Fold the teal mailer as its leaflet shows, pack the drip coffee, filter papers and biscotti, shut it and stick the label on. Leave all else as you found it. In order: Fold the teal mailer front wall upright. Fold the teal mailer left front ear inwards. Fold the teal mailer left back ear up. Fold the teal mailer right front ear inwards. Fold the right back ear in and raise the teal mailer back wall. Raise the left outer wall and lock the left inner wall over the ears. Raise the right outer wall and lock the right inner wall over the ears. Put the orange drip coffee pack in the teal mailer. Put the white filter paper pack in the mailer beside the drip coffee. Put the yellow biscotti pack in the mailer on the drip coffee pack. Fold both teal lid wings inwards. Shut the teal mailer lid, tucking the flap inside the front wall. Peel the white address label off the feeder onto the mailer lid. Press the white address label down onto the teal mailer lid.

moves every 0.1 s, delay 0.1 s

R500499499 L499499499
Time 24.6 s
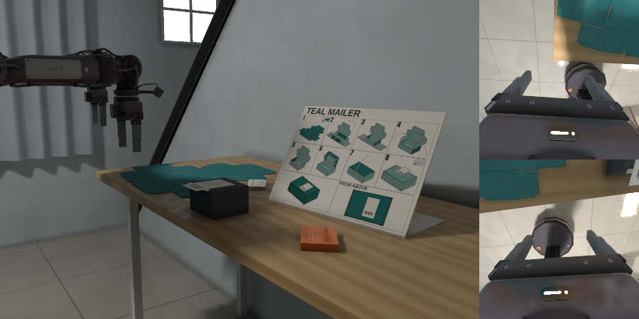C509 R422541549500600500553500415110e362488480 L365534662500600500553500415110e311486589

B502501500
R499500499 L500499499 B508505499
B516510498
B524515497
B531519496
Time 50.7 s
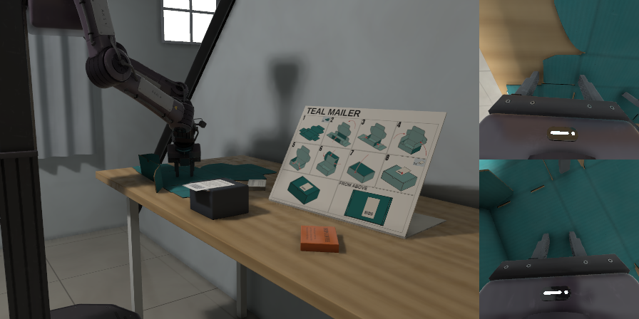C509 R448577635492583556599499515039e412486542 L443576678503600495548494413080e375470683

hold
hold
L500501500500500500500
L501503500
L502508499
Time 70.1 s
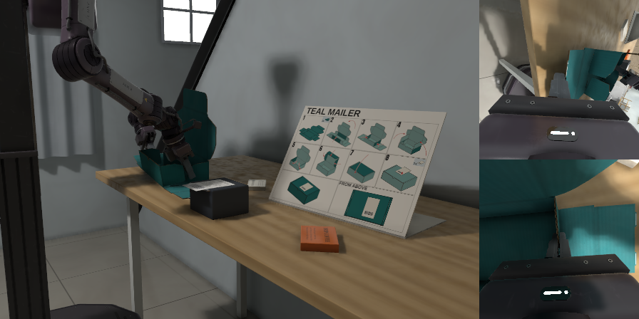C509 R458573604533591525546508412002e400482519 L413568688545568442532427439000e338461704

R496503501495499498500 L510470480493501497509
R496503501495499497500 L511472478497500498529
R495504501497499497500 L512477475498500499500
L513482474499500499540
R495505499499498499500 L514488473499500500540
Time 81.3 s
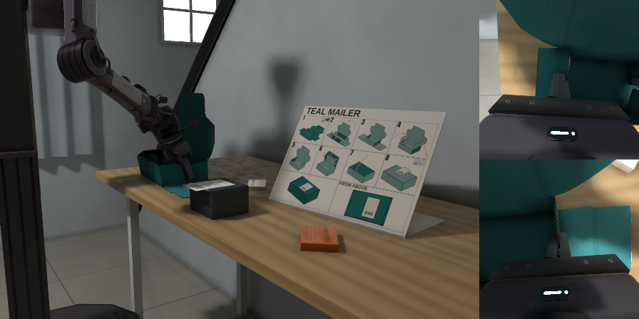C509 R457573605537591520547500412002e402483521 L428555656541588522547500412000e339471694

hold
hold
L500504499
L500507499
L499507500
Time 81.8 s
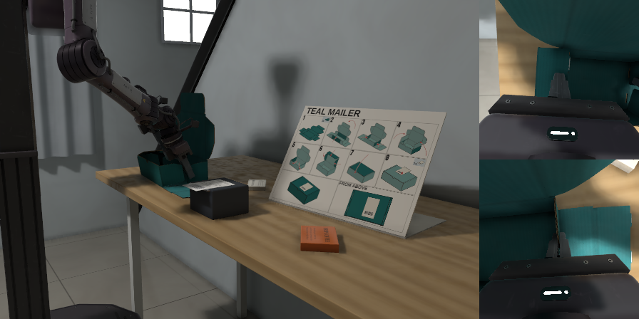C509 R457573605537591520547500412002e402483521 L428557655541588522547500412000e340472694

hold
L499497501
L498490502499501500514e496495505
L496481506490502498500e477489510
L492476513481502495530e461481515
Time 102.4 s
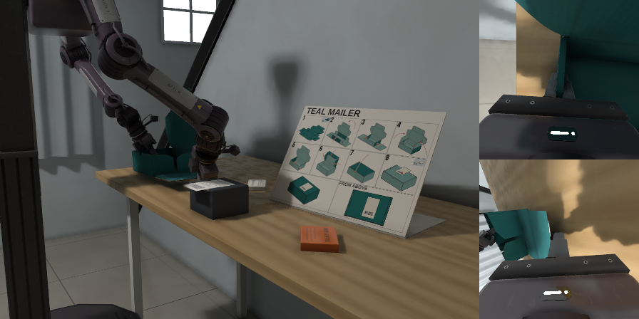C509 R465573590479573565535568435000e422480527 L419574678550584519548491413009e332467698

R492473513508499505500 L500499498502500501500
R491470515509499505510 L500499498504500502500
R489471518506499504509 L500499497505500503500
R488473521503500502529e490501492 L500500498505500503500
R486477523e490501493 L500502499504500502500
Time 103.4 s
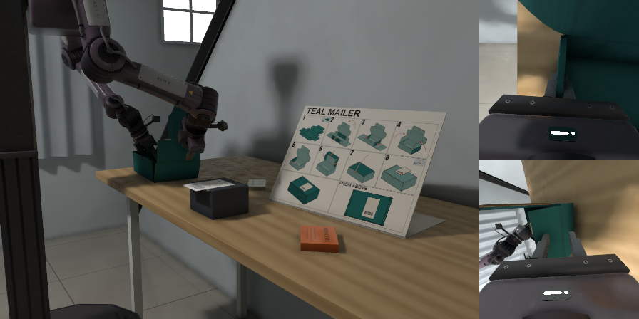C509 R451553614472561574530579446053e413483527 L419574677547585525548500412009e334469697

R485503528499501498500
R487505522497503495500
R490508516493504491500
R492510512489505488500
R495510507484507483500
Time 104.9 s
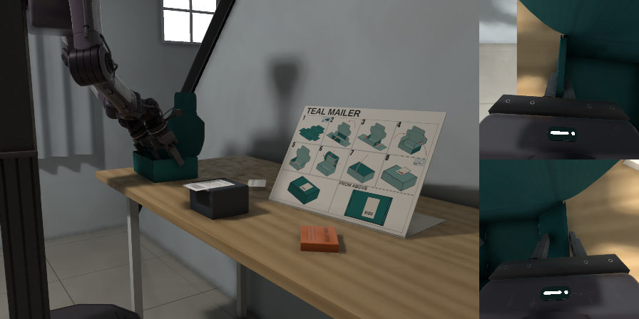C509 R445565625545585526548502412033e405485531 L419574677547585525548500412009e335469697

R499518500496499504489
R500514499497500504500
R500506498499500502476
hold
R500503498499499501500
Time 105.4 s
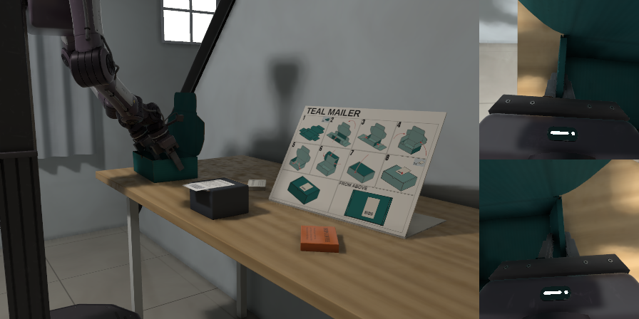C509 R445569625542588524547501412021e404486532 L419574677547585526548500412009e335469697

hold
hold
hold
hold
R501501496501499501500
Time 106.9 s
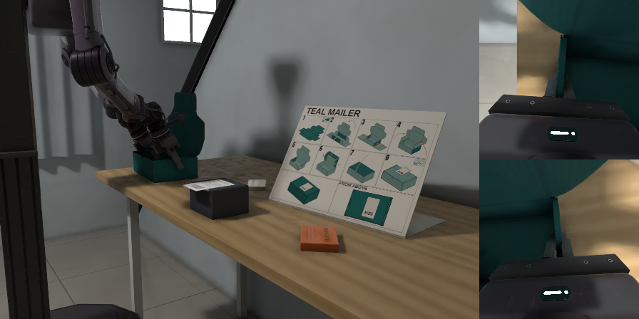C509 R446569623541588522548500412008e405485531 L419574677547585525548500412009e335469697

R500502500501500499497
R500504500501500498500
R501509500502500497500
R502515501503500496506
R502520501502500496506
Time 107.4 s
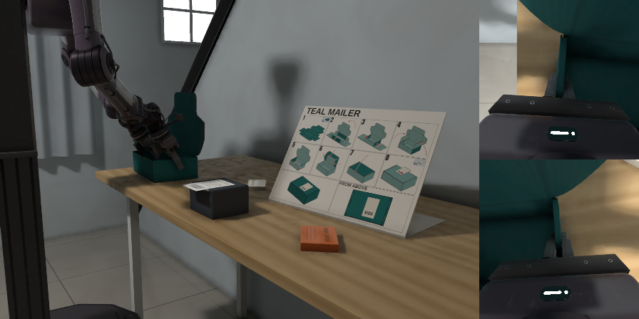C509 R447570623545586525548500412009e405485531 L419574677547585525548500412009e335469697

R501521500501500498500
R500520499501500499506
R500518499
R499515499
R500515499
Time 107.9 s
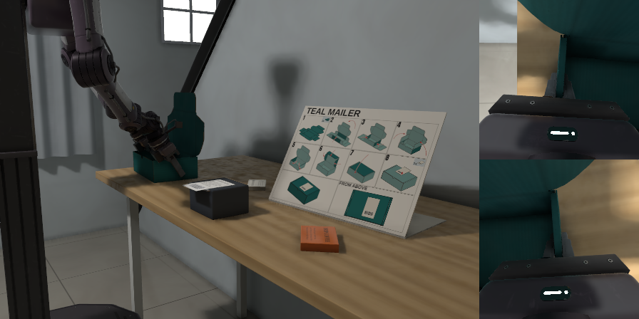C509 R447575624546585525548500412010e405486534 L419574677547585526548500412009e335469697

R500516499
R500516499501500499500
hold
hold
hold
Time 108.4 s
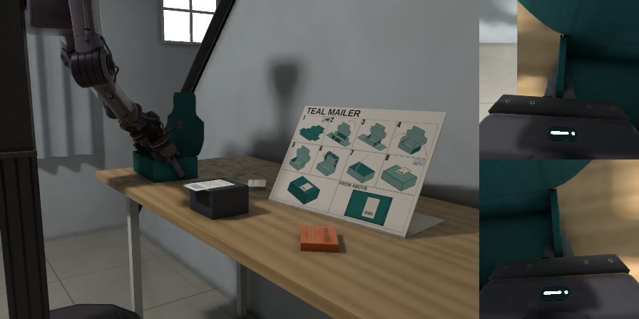C509 R447575624545586525548500412009e405486534 L419574677547585526548500412009e335469697

hold
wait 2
R501510500
R500506499
R500502500
R500498500
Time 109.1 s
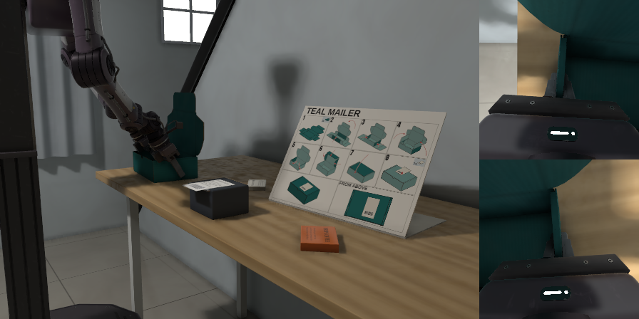C509 R447575624545586525548500412009e405486534 L419574677547585526548500412009e334469697

hold
R500498500
hold
hold
L499505500500500500506
L499508500
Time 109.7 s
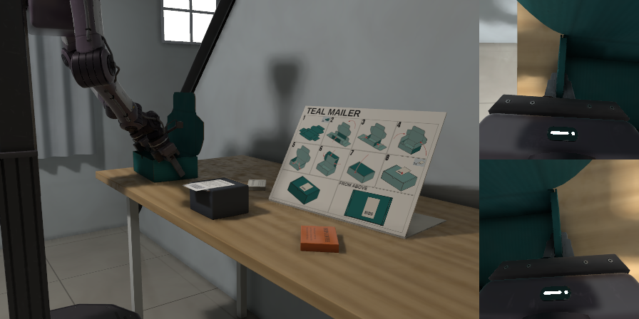C509 R447575624545586525548500412009e404486533 L419574677547585525548500412009e334469697

L499512500
L499515500
L499516500500500500506
L499517501
L499517501
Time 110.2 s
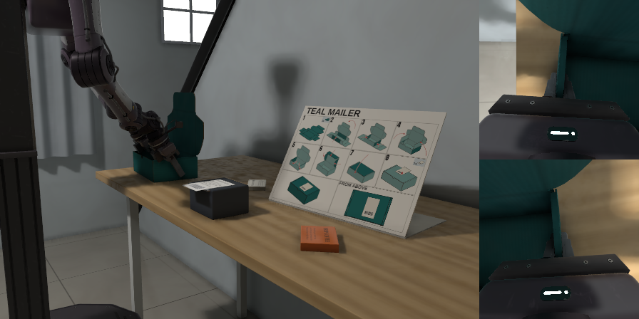C509 R447575623545586525548500412009e404486534 L419575677545586525548500412010e335469696

L499517501
hold
hold
hold
L499516501
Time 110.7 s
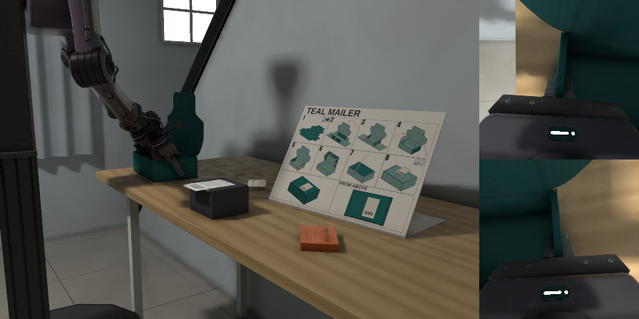C509 R447575623545586525548500412009e404486534 L419575676545586524548500412010e335469696

L499511501
L499506501
L500502501
L500498501
hold
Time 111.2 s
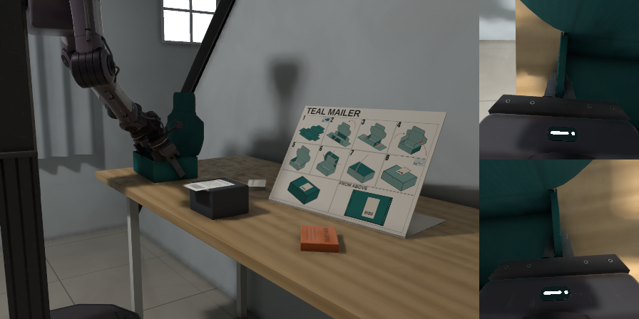C509 R447575624546585525548500412009e404486533 L419575677545586524548500413010e334469696

hold
hold
Re504499501
Re517497499
Re529494499
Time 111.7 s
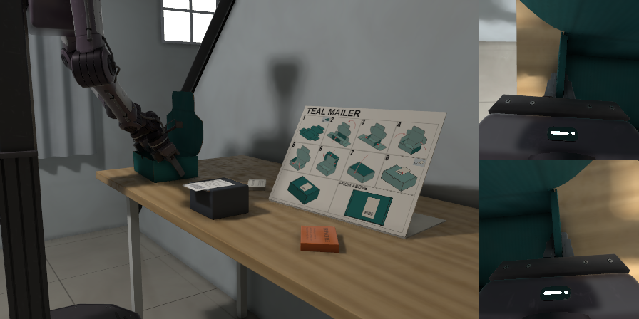C509 R447574624546585526548500412009e408485533 L419575677546585525548500412010e334469696

R500500500e533492500
Re533491502
Re532491504
Re530490506
Re529489508
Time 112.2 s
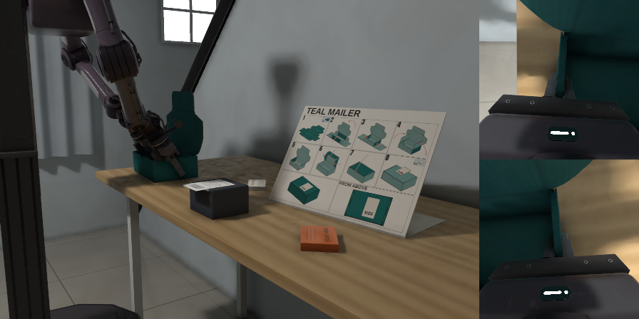C509 R447575624546585525548500412009e425481534 L419575677546585525548500412010e334469696

Re528488510
Re526487512
Re524487514
Re518490511
hold
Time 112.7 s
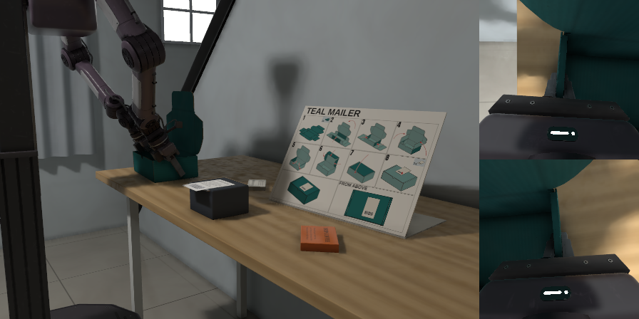C509 R447575624546585525548500412009e438474539 L419575677546586525548500412010e334469696

hold
R500500499 L499499499500500500500
hold
hold
hold
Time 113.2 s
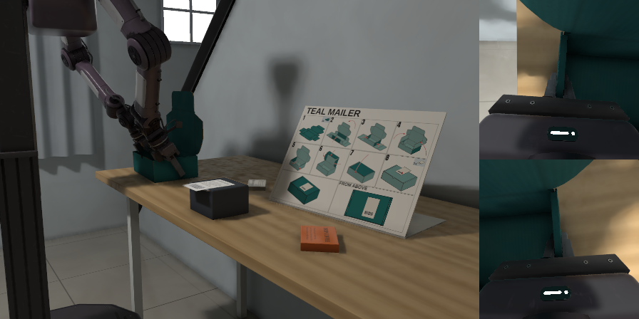C509 R447575624546585526548500412009e439474539 L419575677545586524548500412010e334469696

R500500499500500499519 L500499499500500499519
L500500500501500499500
hold
L500500500501500498500
hold
hold
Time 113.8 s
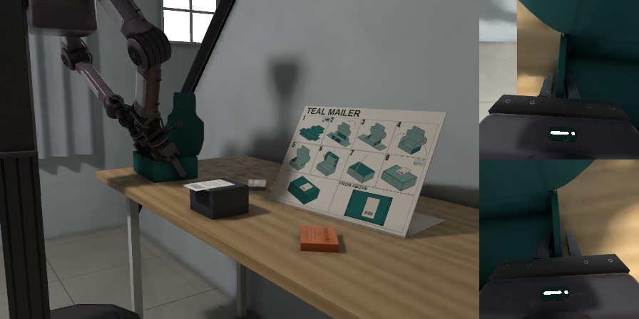C509 R447575624546585525548500412028e439474540 L419574677546585525548499412029e334469696

hold
R500499500 L500500500
R500497500 L500498500
R499489499 L498490499
R497478498 L496478498
R495466497 L495466497
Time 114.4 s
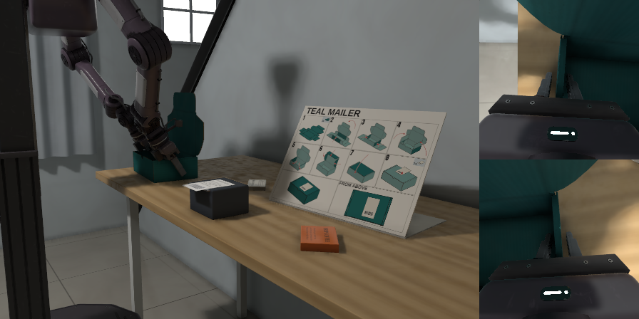C509 R447571624546585525548500412028e440472537 L419571677546585525548500412029e332467698

R493456496500500500509e512487483 L494456496
R501452491499496501500 L490454494501507503500
R514454485496488502529 L486458492502516507500
R527465478492477503500 L482469489503526511500e491471519
R536481471490467504500 L477483486503534513500e496474516
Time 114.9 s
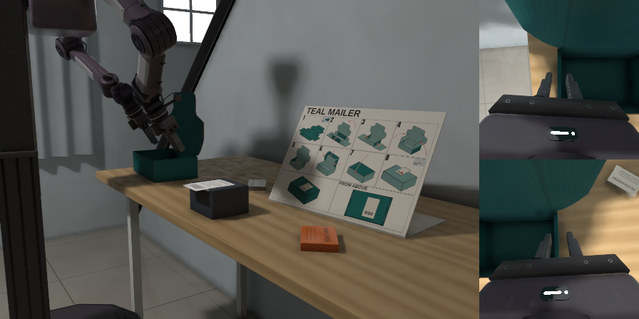C509 R449548619541587528560497420045e444463520 L413549674544588519533504406029e324453708

R541492466490462505525 L474494485502539513500
R543495464491459506500 L472498484501542512500
R542496463493458506527 L470500484500544510500
R541495464496457505500 L470501484499544508500
R542495464499462504518 L470500484497543505500
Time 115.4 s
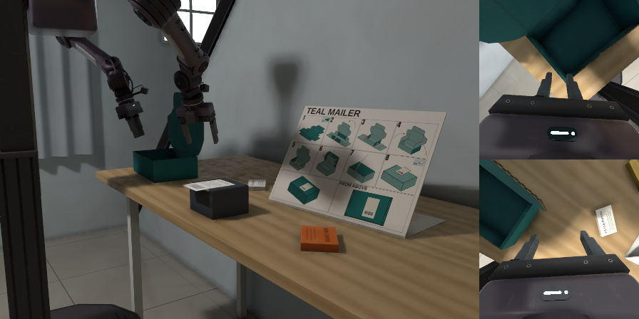C509 R472544600509594533598496483097e451446509 L399546666529595493457507410029e323444713

R544495463501470503500 L470500484496543503500
R534495471501480502500 L467500483495541501500
R515497487 L464500481494535499500
R501499498500498500500 L469500484495524499500
L484500491498511499500
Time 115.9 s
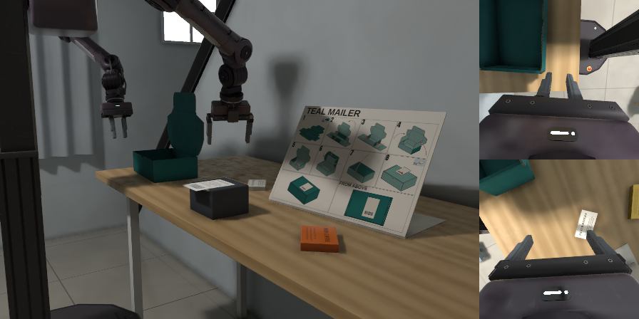C509 R488542587492594534597500523109e454442510 L380546656512594468406500465029e320439714

hold
R500500500 L500500500500500500500
hold
B501498499
B503492496
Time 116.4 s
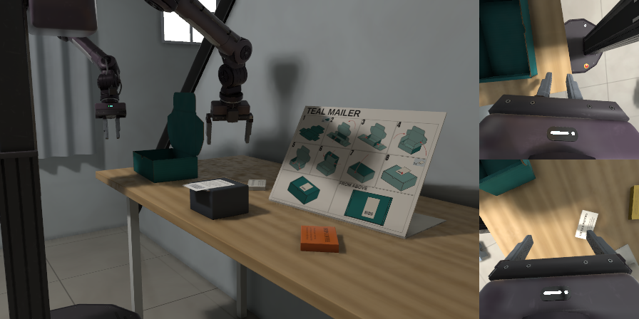C509 R488542587492594533597500523109e454442510 L379546655511594467405500467029e320439714

B505483491
B508474486
B511466482
B513458478
B515452475
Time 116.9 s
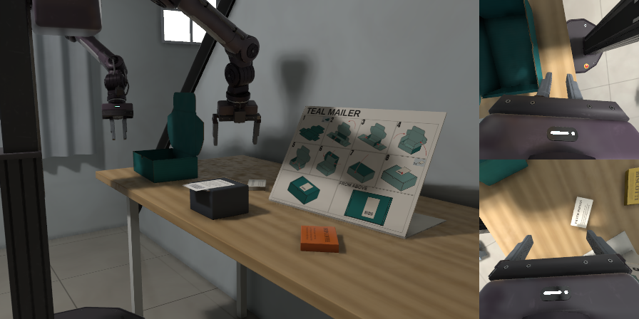C509 R497541571494594534598500518109e461442493 L392546645510594467404500472029e339439704

B517447472
B518443470
B518440468
B518439467
B518439467
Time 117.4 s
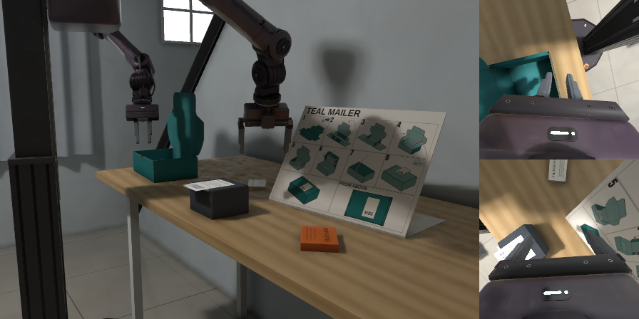C509 R519542527498594534600500505109e472442457 L424546613506594466401500484029e375439681

B518440468
B518442469
B517446471
B515451474
B513457477
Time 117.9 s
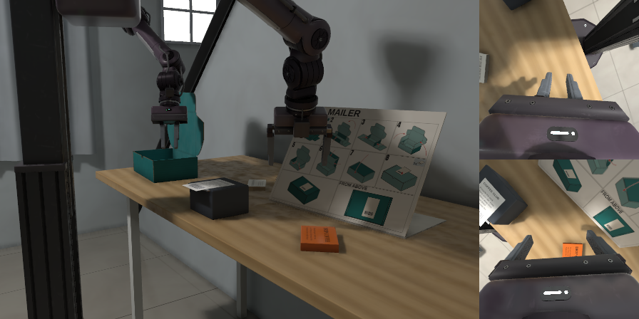C509 R532542488502594535600500495109e478442421 L447546584502594466400500495029e408439655

B511464481
B509471485
B507480489
B504489494
hold
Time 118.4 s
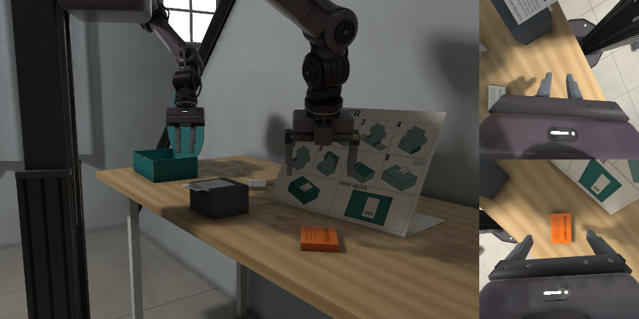C509 R538542464504594535599500488109e480442404 L459546565500594466400500501029e422439642

hold
hold
hold
hold
hold
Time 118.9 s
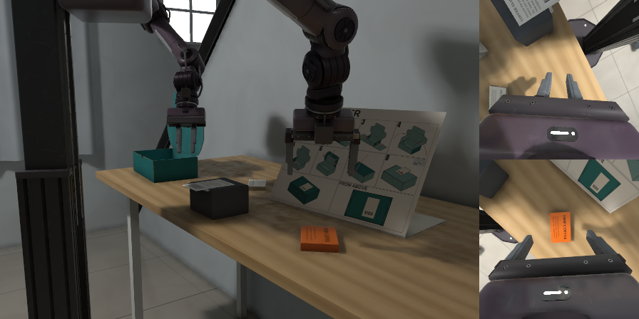C509 R538541466504594534599500489109e480442405 L458546567500594465400500501029e422439642

hold
hold
hold
R499514499 L519504514500500500513
R500529496 L541508527500500500528
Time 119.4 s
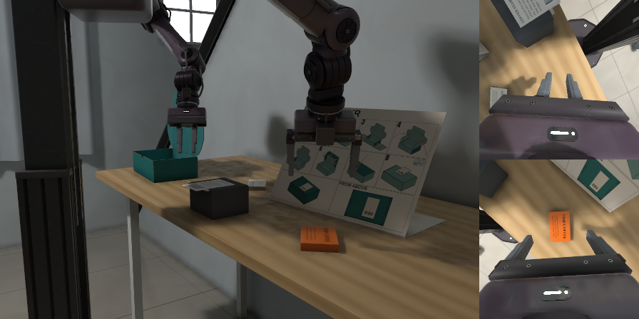C509 R538542465504594534599500489109e480443405 L459546567500594466400500501029e423439641

R501535495 L551509532
R502531496 L550509532500500500538
R500519497 L548509532
L547509531500500500524
L546509531
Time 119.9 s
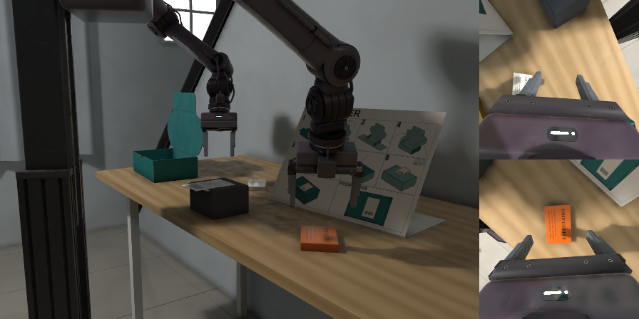C509 R539557463504594534599500489109e482449410 L490553586500594465400500501086e434445638

L547508531500500500508
L548509531
R499500500 L545508529
L527505519
L508501507
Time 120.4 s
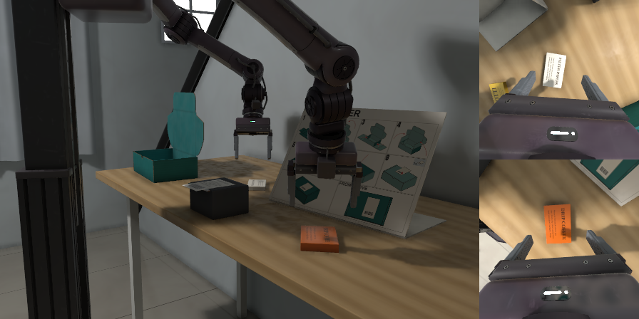C509 R539557463504594534599500489109e481449410 L512557600499594465400500501094e451450629

hold
L496499500501500499500
hold
hold
hold
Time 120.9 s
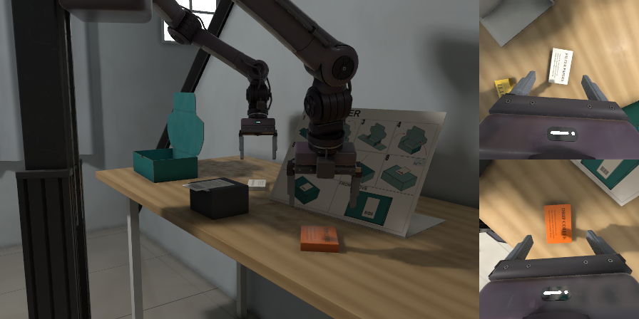C509 R538557463504594534599500489109e481449410 L512557601500594466400500501094e451450629

L500499500
hold
L499499501
hold
hold
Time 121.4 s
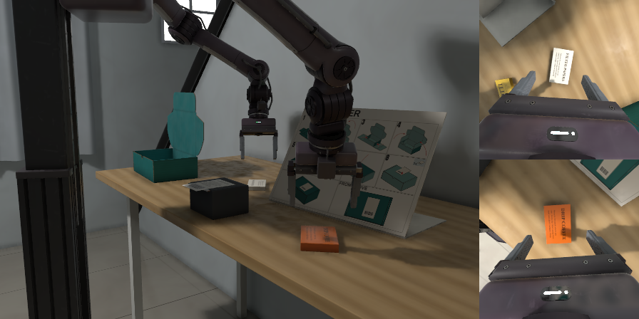C509 R539557463504594534599500489109e481449410 L513557601500594466400500501094e451450629

hold
R499510507500501500496
R499522514500502500492
R498526516
R499525515499502499493
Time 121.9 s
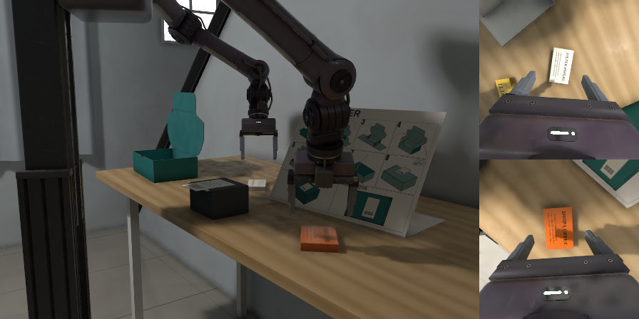C509 R539565468504594534599501487101e483453415 L513557601500594466400500501094e451450629

R499525509
R498524502500500500496
R499518499
R499513499500500500494
R499508500
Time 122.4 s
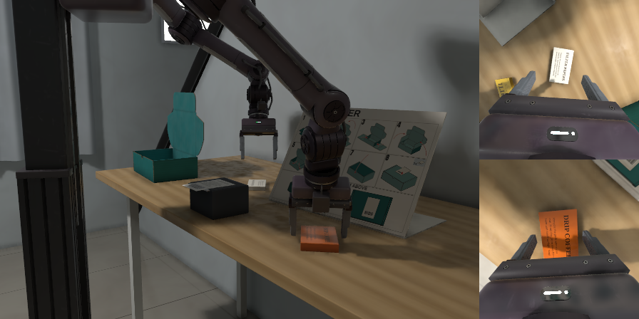C509 R539577470504594534599500486087e485460424 L513557601500594466400500501094e451450629

hold
hold
R498500499500500499484
R499500499
hold
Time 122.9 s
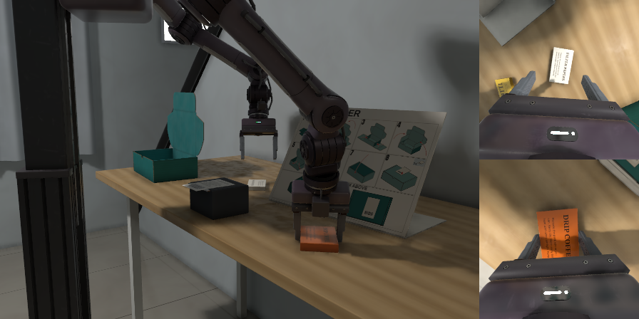C509 R539577470505594534599500486074e484460424 L513557601500594466400500501094e451450629

L499499499
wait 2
L497510494500502500496
L495521489500504500491
L495526487500505500500
L496525489500505500487
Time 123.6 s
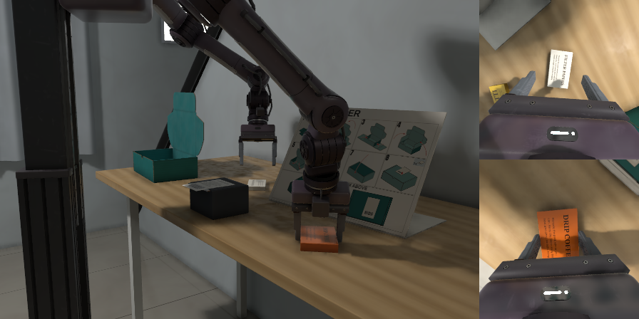C509 R539577470505594534599500486074e484460424 L512565598498594465400500506085e454454624

L497525493
L497523497501501500496
L498519499
L499513500500500499494
L499507500
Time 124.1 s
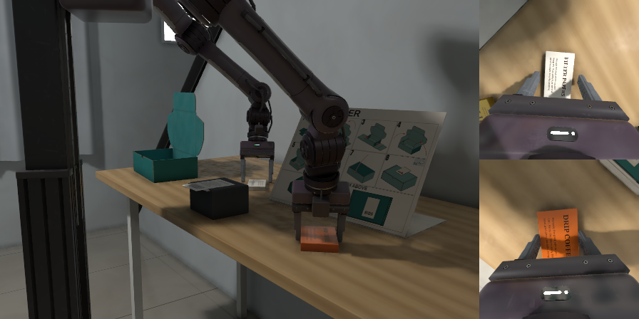C509 R539577470505594534599500486074e484460424 L511577596497594466400500509071e459460616

L499503500
hold
hold
L499499500500500500484
hold
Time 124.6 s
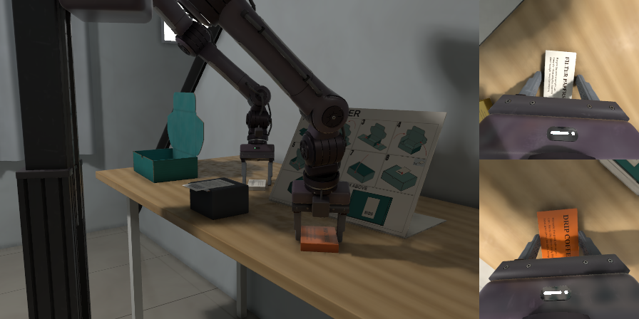C509 R539577470505594534599500486074e484460424 L511578596497594466400500509058e459460615

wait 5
L498499499
L497499499
hold
hold
hold
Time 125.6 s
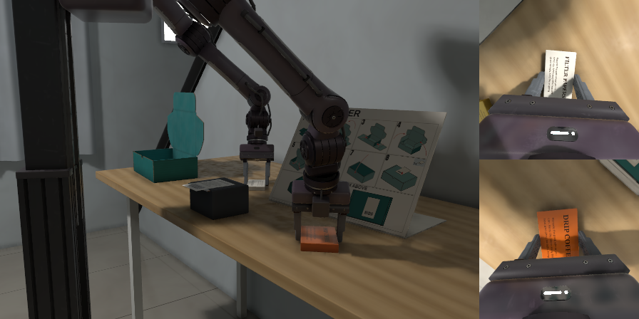C509 R539577470505594534599500486074e484460424 L511578596497594466400500509057e459460615

R498489500 L498488500
R498477500500502500500 L497476499500498501500
R496467502499510501500 L491463497502492501500
R493462505497519502500e492485476 L484454496503486501500e463486533
R487465509496527502500 L474458495505475502500e452489530
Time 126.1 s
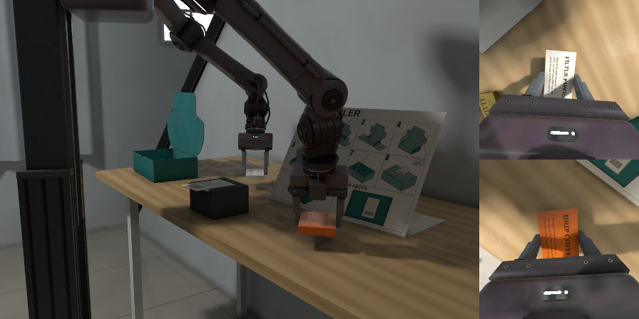C509 R537565471508595530596501471074e481455414 L508563595500595468400499497057e447454628

R482473513496534501500 L465469492506464502500
R478481516497539501500 L459477489505457501500
R476486519499541500500 L455481487504455500500
R474490520500542498500 L454483486502454499500
R473491520501541497500 L454483487501454497500
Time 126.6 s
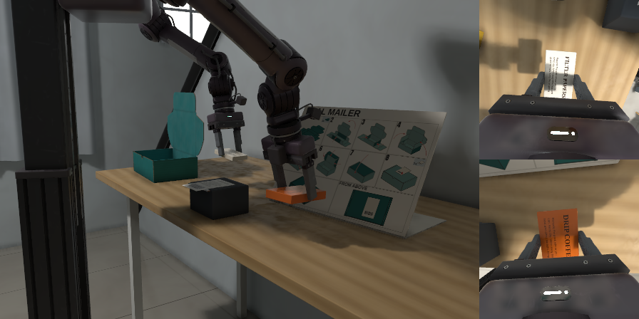C509 R524554481526596512545499411074e472457409 L483549589520597486438501421057e420444640

R470490522502537496500e488516507 L453483487499455496500
R468490524502533495500 L453483486497455494500
R476492517502522496500 L454484487497463494500
R489496506 L454484487497473495500
R499499500500501500500 L463486490498482496500
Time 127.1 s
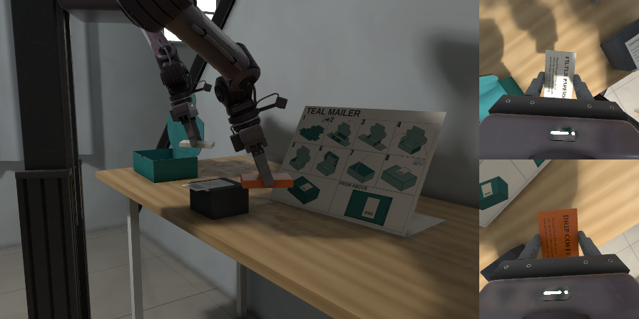C509 R513550490535594502506500400074e466464413 L457540583532595500501500400057e409430643

L481492495500491497500
hold
hold
R499500499 L500500500500500500500
hold
